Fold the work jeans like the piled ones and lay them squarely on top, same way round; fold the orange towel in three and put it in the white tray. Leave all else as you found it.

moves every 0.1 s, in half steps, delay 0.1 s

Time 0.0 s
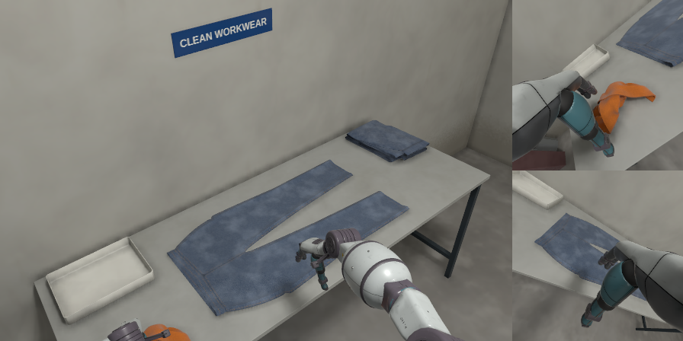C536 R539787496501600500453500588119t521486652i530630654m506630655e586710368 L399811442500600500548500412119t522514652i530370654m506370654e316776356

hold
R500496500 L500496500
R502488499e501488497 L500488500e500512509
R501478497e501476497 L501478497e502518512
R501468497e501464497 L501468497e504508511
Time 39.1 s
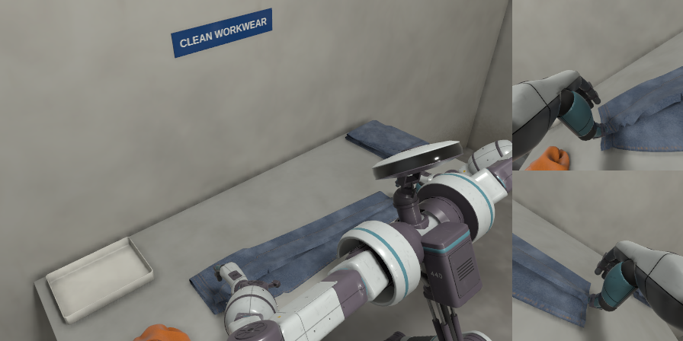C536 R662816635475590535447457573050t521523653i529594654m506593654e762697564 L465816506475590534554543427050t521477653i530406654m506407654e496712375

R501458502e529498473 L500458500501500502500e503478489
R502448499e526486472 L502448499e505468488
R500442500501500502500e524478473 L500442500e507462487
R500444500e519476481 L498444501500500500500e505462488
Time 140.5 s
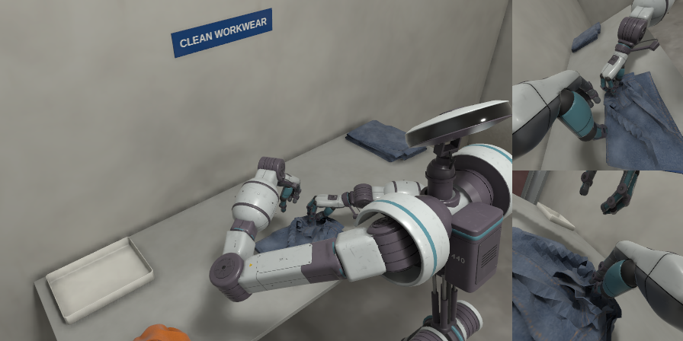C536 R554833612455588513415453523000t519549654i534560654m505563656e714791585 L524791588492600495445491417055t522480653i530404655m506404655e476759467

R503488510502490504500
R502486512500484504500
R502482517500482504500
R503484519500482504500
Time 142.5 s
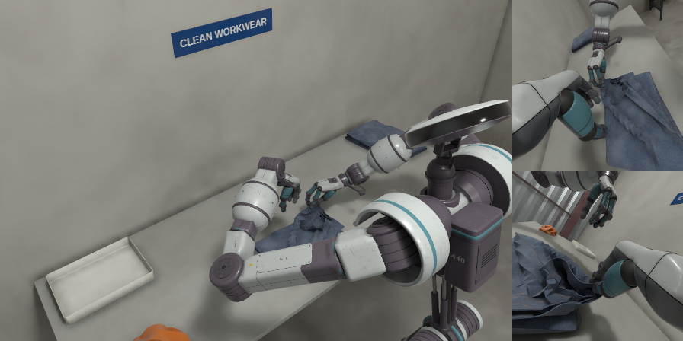C536 R554827629441578482425438476000t519549654i534560654m505563655e684724629 L524791588492600494445491417055t522480653i530404655m506404655e476759467

R495510532497474506500e453528501
R496514534498474508500e451538497
R495520532495474507500e447548495
R494522531495478507500
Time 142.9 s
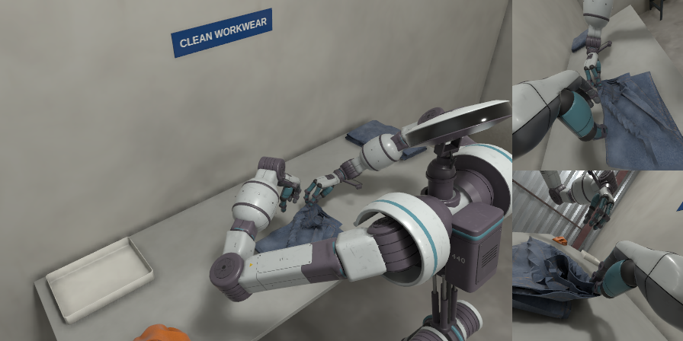C536 R554828635441575471433434465000t519549654i534560654m505563655e677729628 L524791588492600495445491417055t522480653i530404655m506404655e476759467

R496526525497482506500
R496522523498486505500
R498518517497488504500
R499514510497492504500
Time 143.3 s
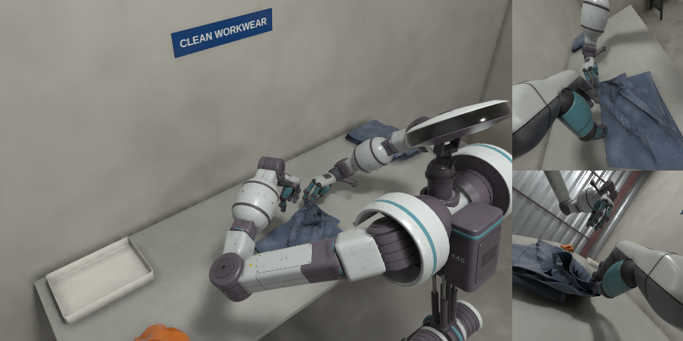C536 R554833639442572461441430459000t519549654i534560654m505563655e666738627 L524791588492600495445491417055t522480653i530404655m506404655e475759467

R498508505
hold
R501500502
hold
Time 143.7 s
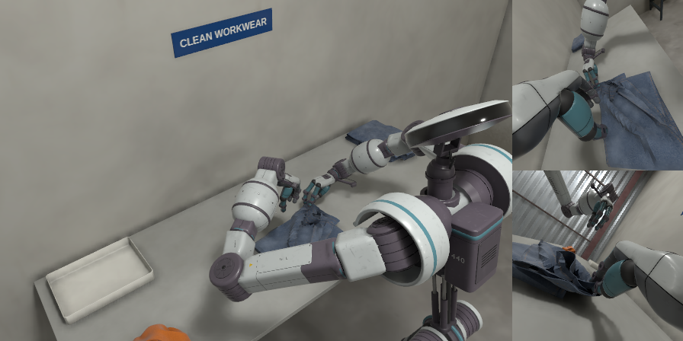C536 R553834640442571459443429458000t519549654i534560654m505563655e662742626 L524791588492600495445491417055t522480653i530404655m506404655e476759467

hold
hold
R500500500500498500500
hold
hold
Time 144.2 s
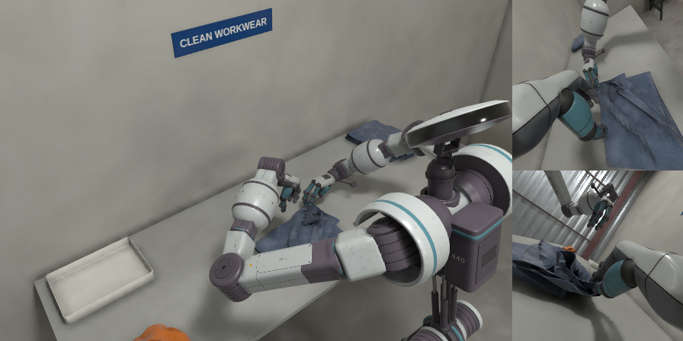C536 R553834640443571459443429458000t519549654i534560654m505563655e662742626 L524791588492600495445491417055t522480653i530404655m506404655e476759467

Lt500501500
L506502503500502500500t500504500i500496500m500496500
L513502507500504500500t500505500
R501500502 L525506512498508501500
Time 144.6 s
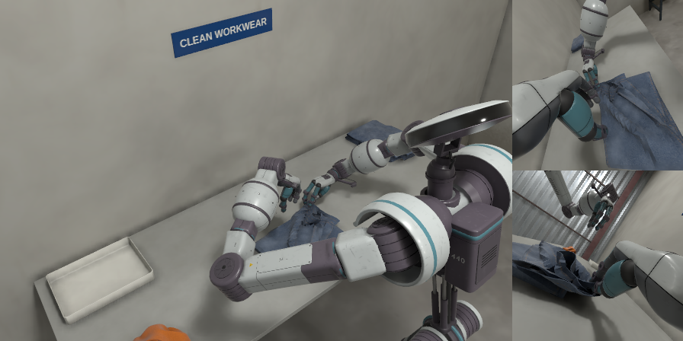C536 R553834640443571458443429458000t519549654i534560654m505563655e661742626 L525792588492600495444491418061t521483653i530401655m506401655e476759468

L535508518496510502500
L547514524496514502500
L555520529496518502500
L563526532494520501500
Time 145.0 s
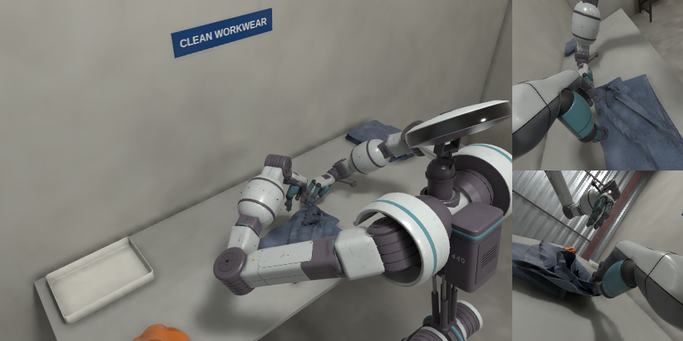C536 R554834640443571458443429458000t519549654i534560654m505563655e661742626 L534794593490599493436489424064t521484653i530400655m506400655e479761478

L564530534495520503500
L562534530496518502500
L556536528496516502500
L551538527496514502500
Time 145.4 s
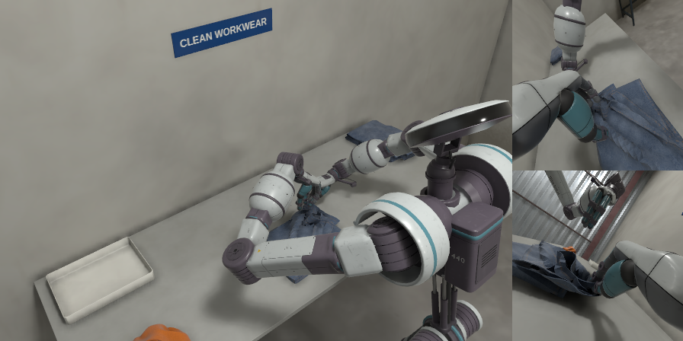C536 R554834640443571458443429458000t519549654i534560654m505563655e661742626 L547801599488599491427485434064t521484653i530400655m506400655e485765490

L544542526496514502500e526510540
L539546522498512501500
L533544519500508500500
L526548515500504500500
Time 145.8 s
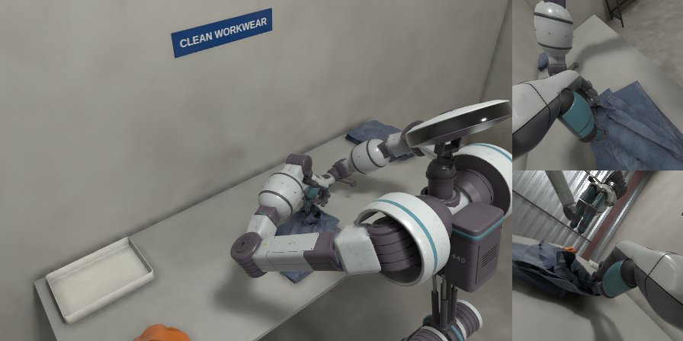C536 R554834640443571458443429458000t519549654i534560654m505563655e661742626 L555811604486598490421483441064t521484653i530400655m506400655e491768498

L521548514500502500500
L517552511500502500500
L515556510
L509560509
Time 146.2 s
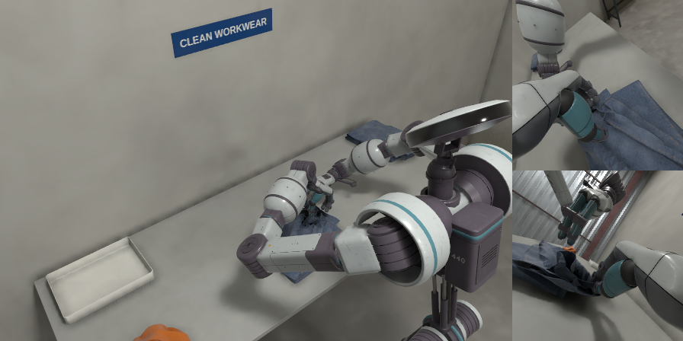C536 R554834640443571458443429458000t519549654i534560654m505563655e661742626 L559821606486598489421482442064t521484653i530400655m506400655e495772500

L509558504
L506550503
L504540503
L501528502
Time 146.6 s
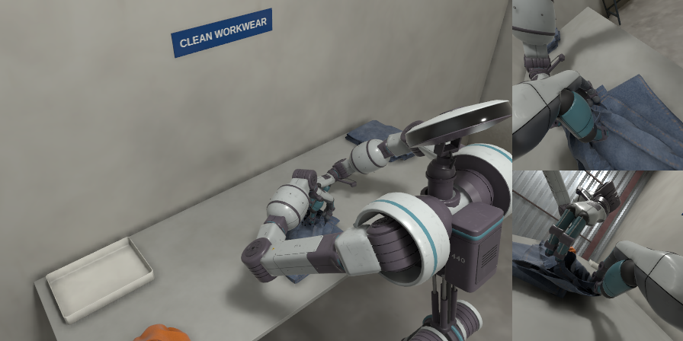C536 R553834640443571458443429458000t519549654i534560654m505563655e661742626 L560832607486598489421482442064t521484653i530400655m506400655e498777499

L500516500
L498506501
hold
hold
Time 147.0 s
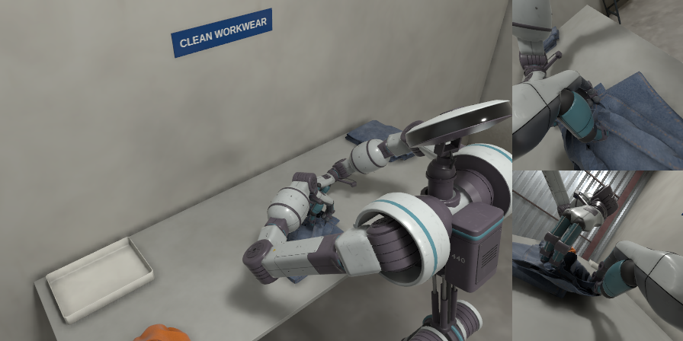C536 R554834640443571458443429458000t519549654i534560654m505563655e661742626 L560834607486598490421482442064t521484653i530400655m506400655e499778499

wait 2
Lt500495500i500503500m500504500
Lt500494500i500505500m500505500
Lt500494500m500505500
Lt500496500i500505500m500505500
Lt500497500i500505500m500505500
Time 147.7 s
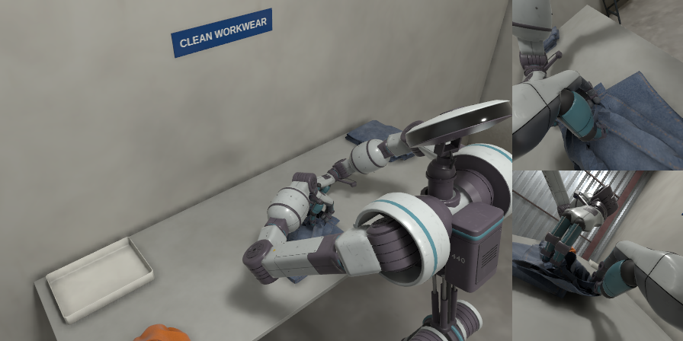C536 R554834640443571458443429458000t519549654i534560654m505563655e661742626 L560834607486598490421482442054t522479653i530404655m506405655e499778499

Lt500497500i500505500m500505500
Lt500497500i500505500m500505500
Lt500496500i500505500m500505500
Lt500496500i500505500m500505500
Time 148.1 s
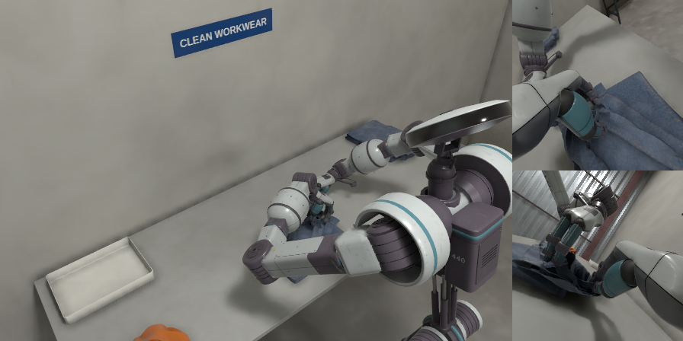C536 R554834640443571458443429458000t519549654i534560654m505563655e661742626 L560834607486598490421482442043t522475653i530411655m506412655e499778499

Lt500496500i500505500m500505500
Lt500496500i500505500m500505500
Lt499496500i500505500m500506500
Lt499496500i500505500m500506500
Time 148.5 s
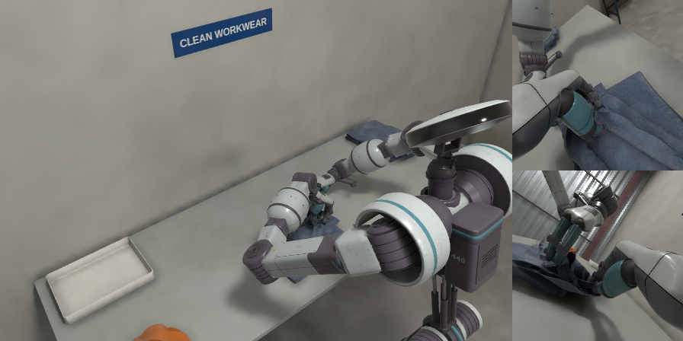C536 R554834640443571458443429458000t519549654i534560654m505563655e661742626 L560834607486598490421482442032t522470653i530417655m506418655e499778499

Lt500496500i500505500m500506500
Lt500496500i500505500m500506500
Lt500495500i500505500m500506500
Lt500495500i500505500m500506500
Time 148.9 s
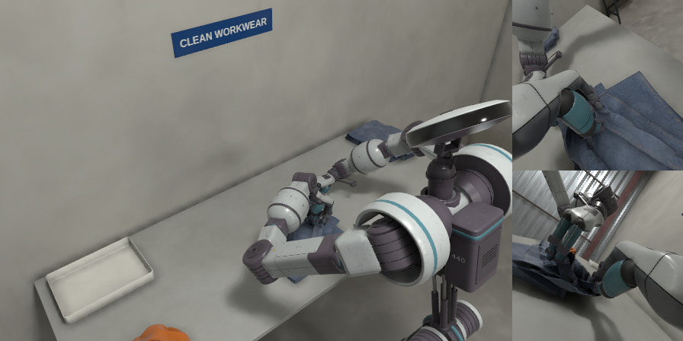C536 R554834640443571458443429458000t519549654i534560654m505563655e661742626 L560834607486598490421482442021t521466653i530424655m506426655e499778499

Lt500495500i500505500m500506500
Lt500495500i500505500m500506499
Lt500495500i500505500m500506499
Lt500495500i500506500m500506500
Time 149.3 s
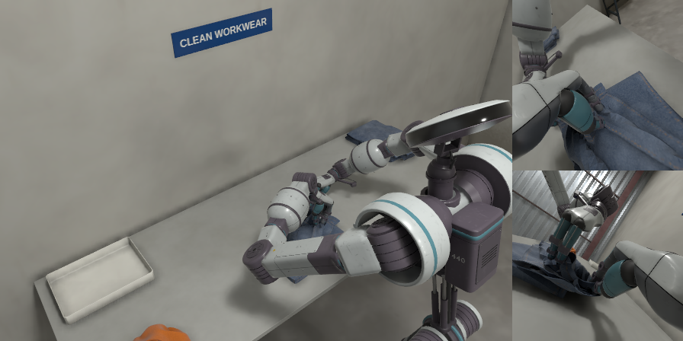C536 R554834640443571458443429458000t519549654i534560654m505563655e661742626 L560834607486598490421482442009t522460653i530429655m506432655e499778499

Lt500495500i500506500m500505500
Lt500494500i500506500m500505500
Lt500494500i500505499
Lt500494500i500504499
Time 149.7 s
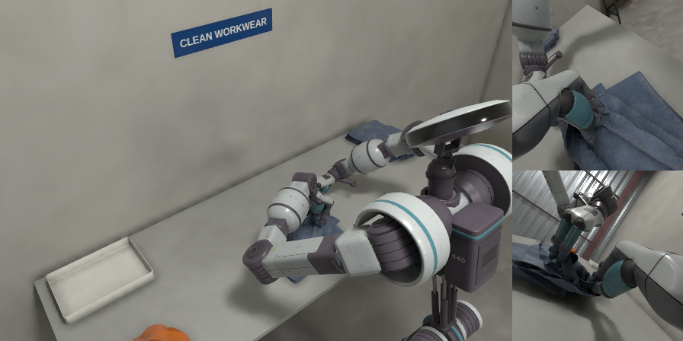C536 R554834640443571458443429458000t519549654i534560654m505563655e661742626 L560834607486598490421482442000t522454654i530437655m506438655e499778499

Lt500493499m500502499
Lt500491499
Lt500491498i499504499m500504498
Lt501483494i499511496m500507496
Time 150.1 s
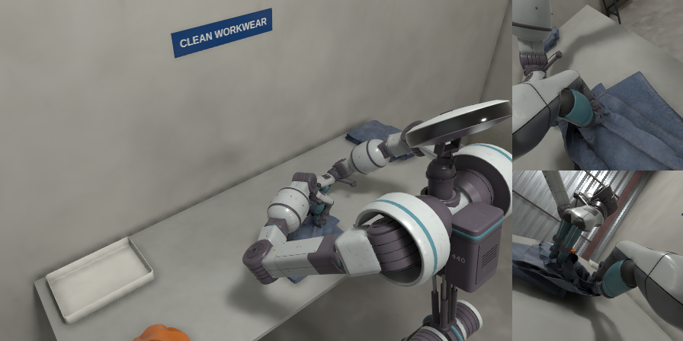C536 R554834640443571458443429458000t519549654i534560654m505563655e661742626 L560834607486598490421482442000t522453655i530437655m506437656e499778499

Lt502474490i499517493m501510494
Lt503472489i499517493m501511494
hold
Li494513494
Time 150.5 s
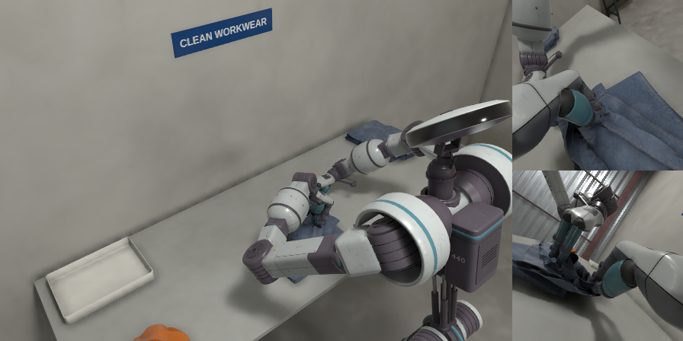C536 R554834640443571458443429458000t519549654i534560654m505563655e661742626 L560834607486598490421482442000t522450654i535443653m505437656e499778499

Li493510496m502510495
Li495512495
Li499515494
hold
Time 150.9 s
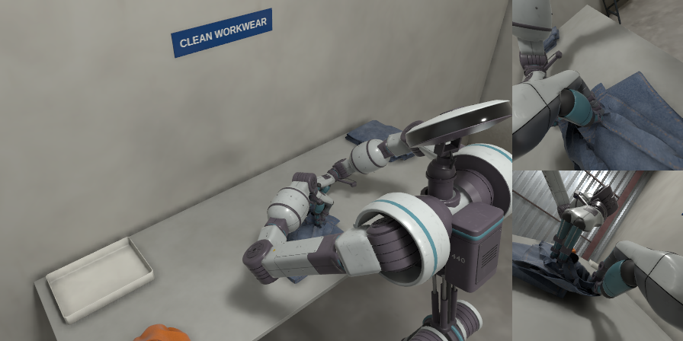C536 R554834640443571458443429458000t519549654i534560654m505563655e661742626 L560834607486598490421482442000t520450654i528439654m505437656e499778499

hold
hold
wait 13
L504496500498500501500
R500498500 L509492500497500504500
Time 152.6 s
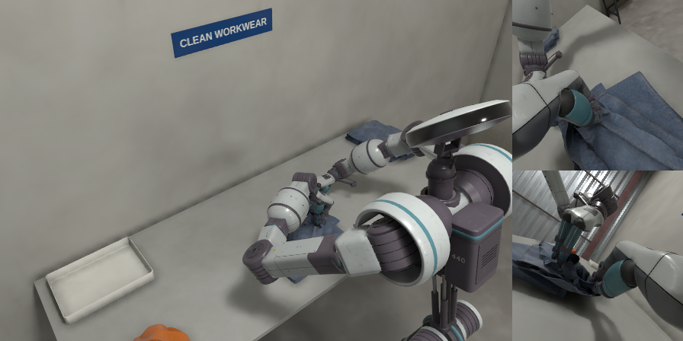C536 R554834640443571458443429458000t519549654i534560654m505563655e661742626 L560834607486598490421482442000t518451654i526440654m505437656e499778499

R502496499 L516484500495500507500
R503496496 L524480498492500511500
R506496494 L533476498490500515500
R506496494 L539480497487500518500
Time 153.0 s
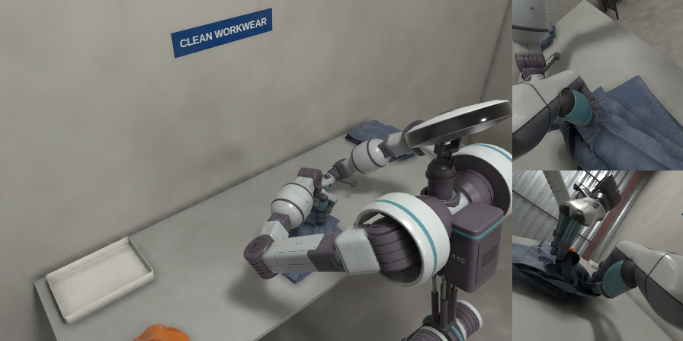C536 R554834639443571458443429458000t519549654i534560654m505563655e662741626 L565830606478596485422473443000t518451654i526440654m505437656e501775505

R506496494 L539486497485500519500
R505498493 L540496494485500519500
R505500493 L537502493485500519500
R505500493 L537502493487500518500
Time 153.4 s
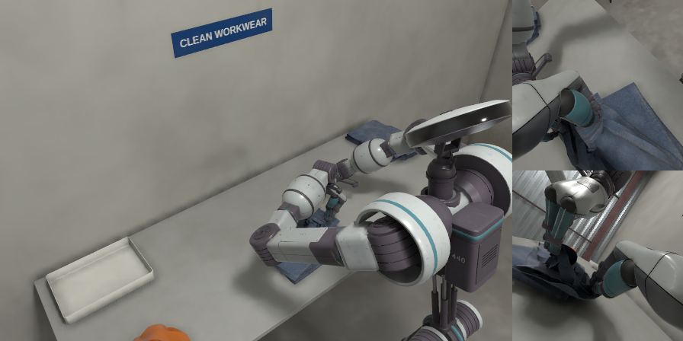C536 R555833638443571458443429458000t519549654i534560654m505563655e664740626 L572829605466591475427458446000t518451654i526440654m505437656e506772516

R505500493 L538504491487500518500e530484547
R507500492 L537506489486500517500
R508500493 L537510489484500518500
R508500493 L536510487487500518500
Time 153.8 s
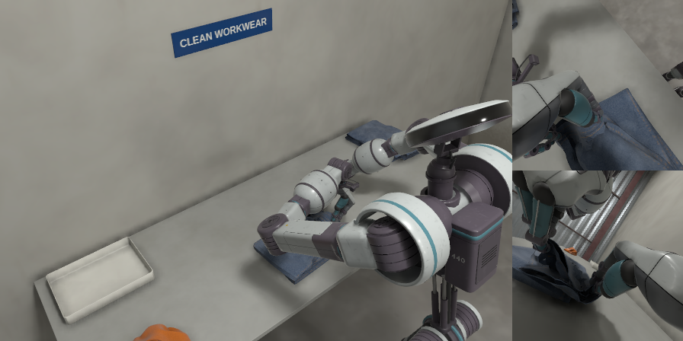C536 R556833636443571458443429458000t519549654i534560654m505563655e666740626 L579830603455583466433444451000t518451654i526440654m505437656e513770525

R505502493 L533510489489500517500
R503502494 L526512488489500513500
R502502495 L519510492493500508500
R501500497 L511508494496500505500
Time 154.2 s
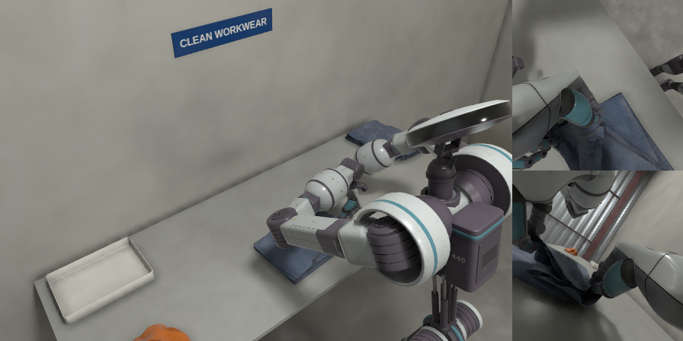C536 R557834635443571458443429458000t519549654i534560654m505563655e667740627 L584831600447575461439434455000t518451654i526440654m505437656e519769530

L505502497
hold
hold
hold
R499500503 L500500504
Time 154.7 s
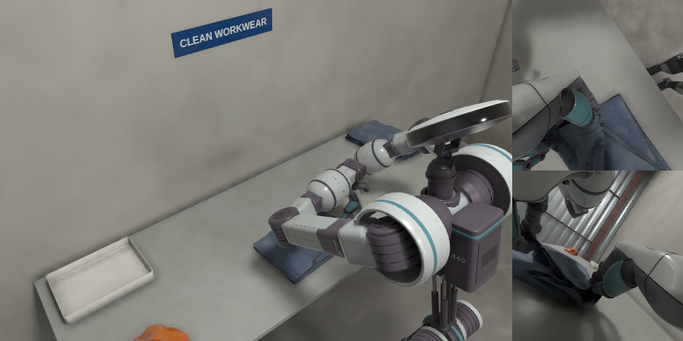C536 R557834635443571458443429458000t519549654i534560654m505563655e668740627 L585832600446574460440433456000t518451654i526440654m505437656e521769531

R497500506 L499502510
R494500510 L494502519
R491502512 L493502524
R490502515 L491504530
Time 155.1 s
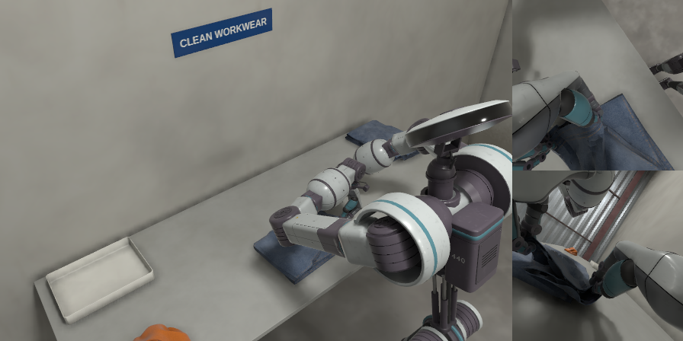C536 R556834637443571458443429458000t519549654i534560654m505563655e666740626 L584832603446574460440433456000t518451654i526440654m505437656e522769533

R491502516 L493504529
R491500516 L491504530
R492500514 L492502527
R491500509 L494502522
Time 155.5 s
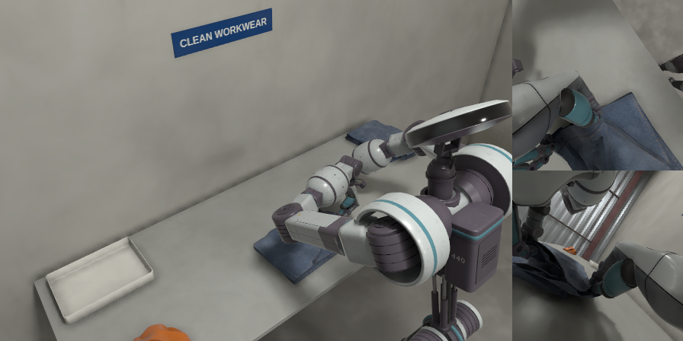C536 R554834640443571458443429458000t519549654i534560654m505563655e662742626 L582833609446574460440433456000t518451654i526440654m505437656e525768535

R495502507 L496502514
L498500508
L499500503
hold
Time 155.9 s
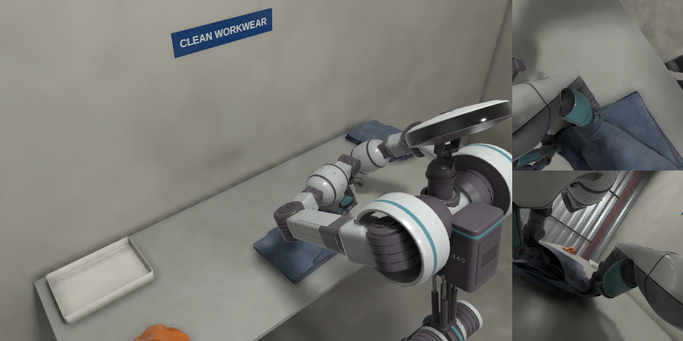C536 R554834641443571458443429458000t519549654i534560654m505563655e661743625 L581834611446574460440433456000t518451654i526440654m505437656e526767536

hold
hold
R501498502t505526490i495486494 Lt506474490
Rt504515494i496494497m501499497 L503498501t505485494i503506498m501502497
R502498504t503494499i498512501m501515500e499490503 Lt504506499i503488501m501485500
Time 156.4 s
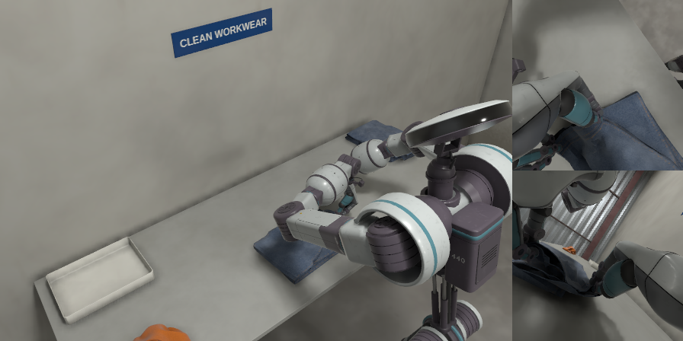C536 R554834641443571458443429458000t518549654i531561654m505563655e661742626 L582834611446574460440433456000t518451654i527440654m505437656e526767536

R504498503t504480500i499519500m501523500e499492503 L504496503t503518500i502476501m501478499
Rt505478500i499526501m501520500e501494502 Lt503523501i501474501m501482499
R502496504i499521499m500513499 L503494505t501517500i500481500m500487499
R507498505t500494500i500510500m500505500 L514494508t500507500i500492500m500494500
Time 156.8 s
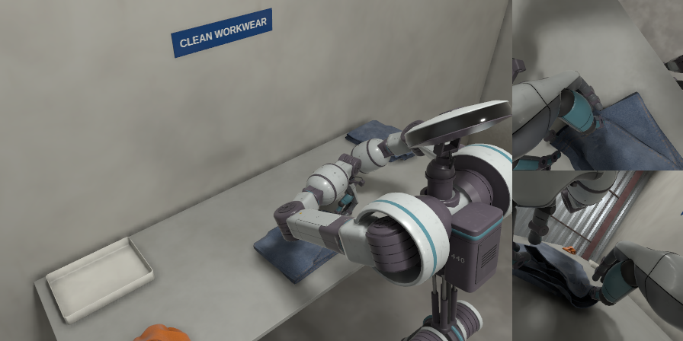C536 R554834641443571458443429458034t522530653i530583655m506585655e661741626 L582833612446574460440433456032t521469654i530416655m506416655e526767537

R514500508 L525488516m500497500
R522496515 L528480519
R527492520t500501500i500499500 L526474518
R531488524 L516462509505498497500e497482506
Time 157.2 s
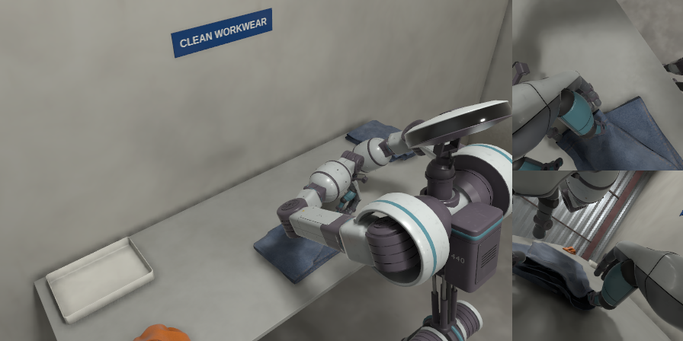C536 R557833644443571458443429458042t522527653i530589655m506589655e663741626 L587830615446574460440433456041t521473654i530412655m506411655e530765541

R532488526e529504498 L508450502512494493500
R536486528e529506498 L503438496521490489500
R539490529502498499500 L505438493524486485500
R536484533502496499500 L504440491524484485500
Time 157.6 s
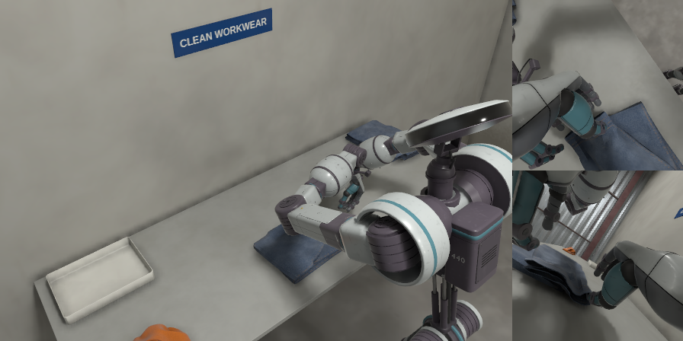C536 R565831649443571458443429458040t522528653i530588655m506589655e668741626 L589819615453581466439442446041t521473654i530412655m506411655e523763537

R537484535501496497500 L501448490522482486500
R537488535501494497500 L498458488518482488500
R535484535503494496500 L495460487518482490500
R534484534503494496500 L493464483516482491500
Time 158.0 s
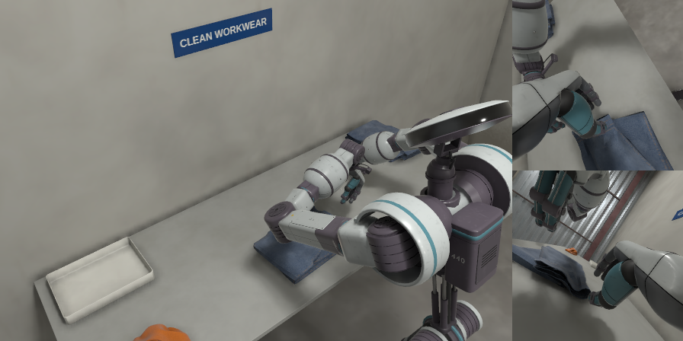C536 R572828655445572458444431455040t522528653i530588655m506589655e669740626 L590810614464589473441456432041t521473654i530412655m506411655e517765532

R534482534503494496500 L487464480515480490500
R536482533503492496500 L482466476515480490500
R535482531503494496500 L478466471516480491500
R536482528503494496500 L473470467514480492500
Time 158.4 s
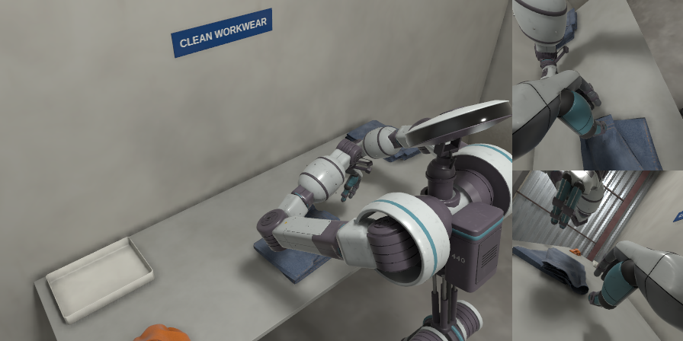C536 R580824663449574457444433451040t522528653i530588655m506589655e668740627 L588802610474594480449469420041t521473654i530412655m506411655e510767524

R538482527504494495500 L469472464514478492500
R536480528504494495500 L466474462511476492500
R536478528504494495500 L463476461511476492500e461508441
R535480527506494494500 L459480458511476492500
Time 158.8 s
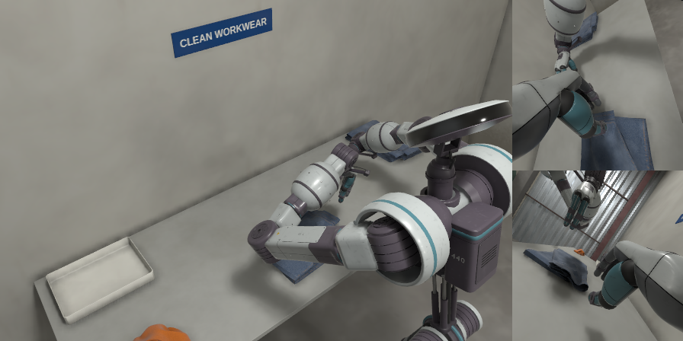C536 R588820669452577457444436447040t522528653i530588655m506589655e668738627 L583796603482598487461481410041t521473654i530412655m506411655e502770513

R533478527506494494500 L457482459511478494500
R530482522505496493500 L462490459508480493500
R526484518503496494500 L466492466506482494500
R520486516503496496500 L471494472504484495500
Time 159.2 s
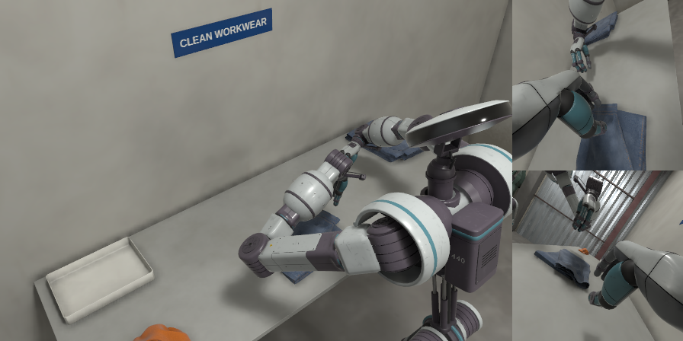C536 R596816674458580458444441443040t522528653i530588655m506589655e668735628 L574792594490599493477491403041t521473654i530412655m506411655e494773497

R516490512504498498500 L477496478504488498500
R509494509504498498500 L485498485502492499500
R507496505 L491500491500494500500
R504498503 L495500496
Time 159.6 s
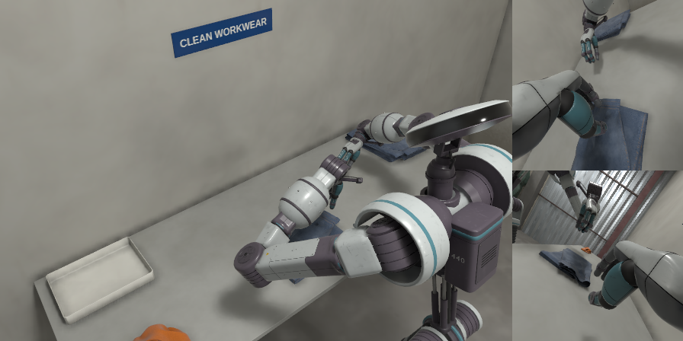C536 R599814677459582459444443441040t522528653i530588655m506589655e668734628 L570791590493600495484494402041t521473654i530412655m506411655e492774492

R501500502
hold
hold
hold
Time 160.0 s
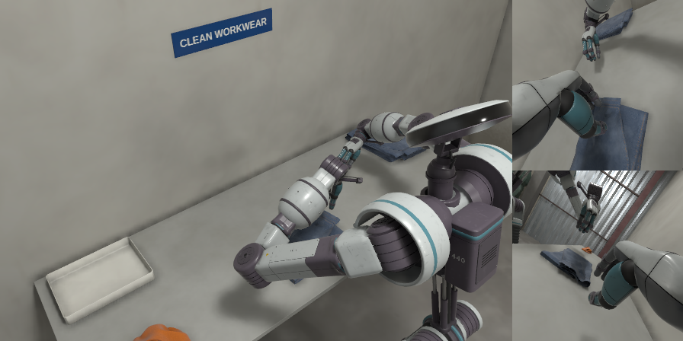C536 R599814677460582459444443440040t522528653i530588655m506589655e668735628 L569791590493600494485493401041t521473654i530412655m506411655e492774491

B500499501
B499497502
B498494504
B496492505
B495490507
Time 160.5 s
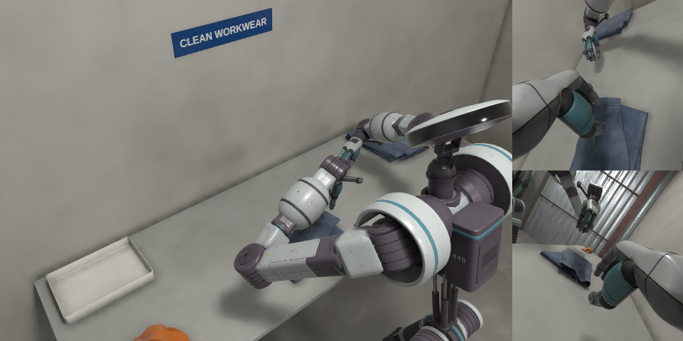C536 R599814677460582459444443440040t522528653i530588655m506589655e668734628 L569791590493600494486493401041t521473654i530412655m506411655e493774491

B495488509
L502500499 B495485511
B493483512
R501502502 B492481513
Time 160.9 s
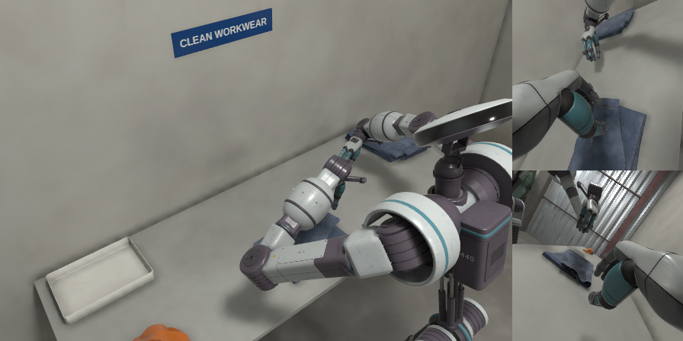C536 R599813678461582458446443438040t522528653i530588655m506589655e670734631 L572791589493600494489493401041t521473654i530412655m506411655e500774488

B492479514
B491477516
B490475518
B489474519
